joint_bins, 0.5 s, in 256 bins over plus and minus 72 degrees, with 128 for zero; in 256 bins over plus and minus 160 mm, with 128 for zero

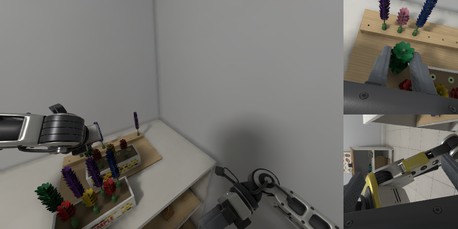R joints 7 43 -22 119 -75 81 -4, 270 -90 52, -30 85 -43, 50 -24 -83, 110. L joints 123 57 -124 130 -127 89 107, 463 304 189, 62 44 -65, 56 -83 -3, 28. Torso joints 354. Base. Camera 130 -3 458, 90 -2 -44, -3 -100 0

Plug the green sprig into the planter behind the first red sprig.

128 128 128 129 128 128 128 255 129 128 130 129 129 130 127 0 128 128 128 128
